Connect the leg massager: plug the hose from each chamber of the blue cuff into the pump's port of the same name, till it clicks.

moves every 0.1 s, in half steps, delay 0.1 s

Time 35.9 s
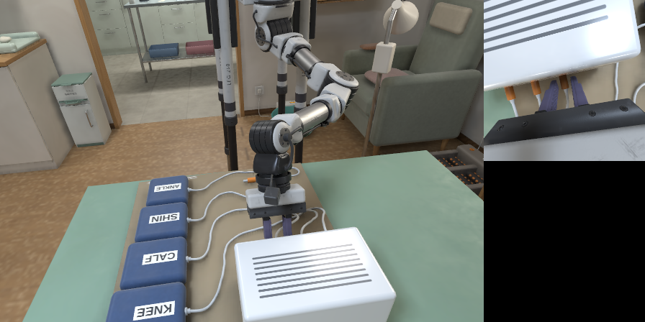C535 R509632360504591459400500491025e560587457

R495472554500534500500
R495484560501538498500
R495492562501540498500
R494500564502540499500
R494504564502538499500
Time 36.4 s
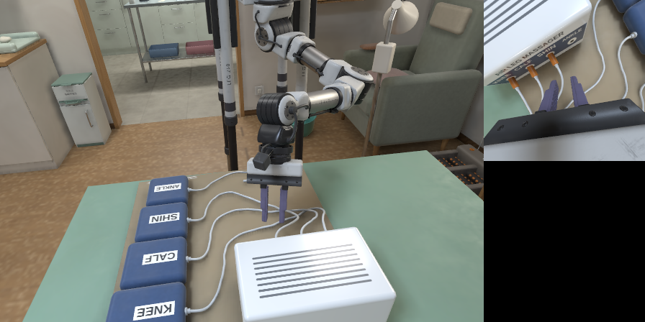C535 R507625375492591460403502523025e572587464

R496506564499538498500
R496506564499540498500
R496506566502540499500
R496504566502538499500
R496504564500538500500
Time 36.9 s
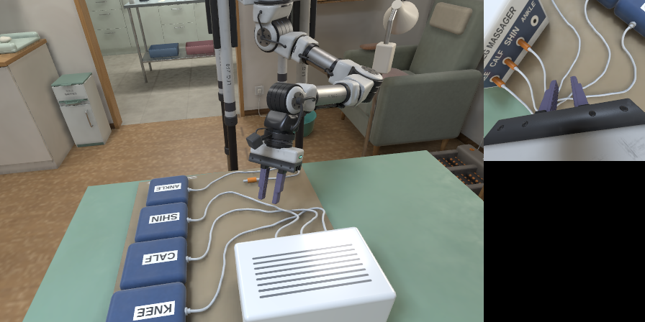C535 R506626392480592465417503556025e583591474

R494506564499538498500
R495506566501538498500e522516531
R496506566501538498500
R498504565500540500500
R498504565500540500500
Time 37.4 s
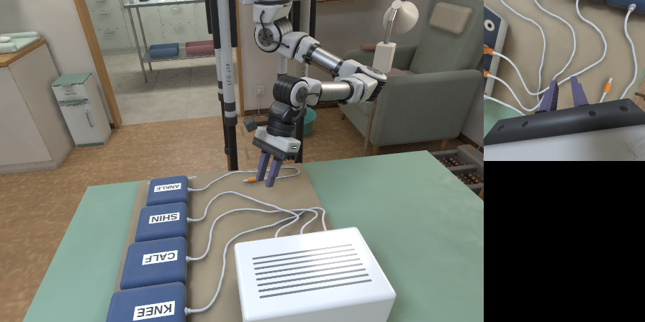C535 R505628410470592474441504581025e589594482

R496504566499538498500
R496506566499538498500
R496510564499538498500
R494512558502534499500
R492516542502526499500
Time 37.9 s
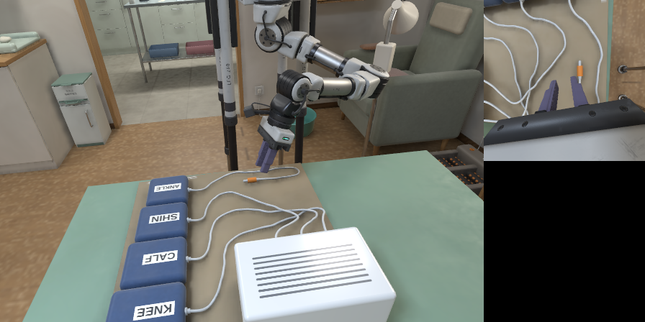C535 R504629428464592485474505596025e595596491

R493518525500518500500
R495514512
R497508503
hold
hold
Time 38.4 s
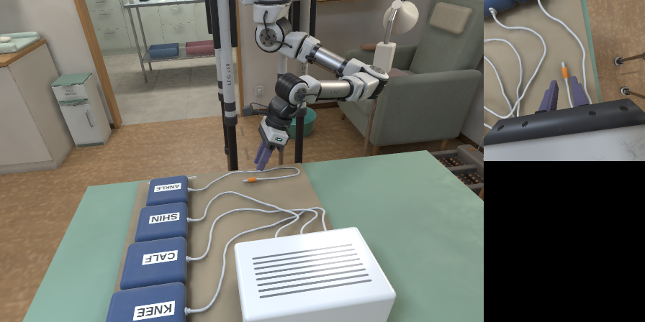C535 R502633434462592491488505599025e595597493

hold
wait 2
R491520498500502500500
R485538498
R480544497500502500500
R482540497e486524496
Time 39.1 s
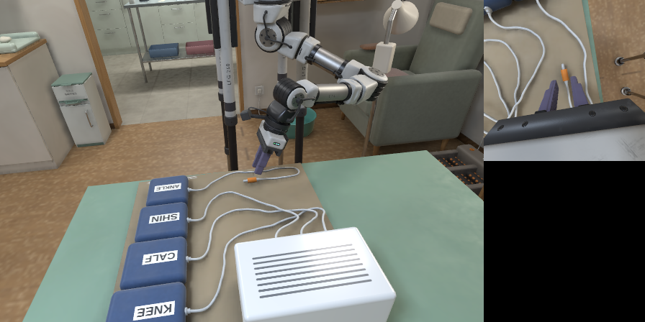C535 R500637434462592491489505599025e594599492

R487532498e487522498
R491522498
hold
hold
hold
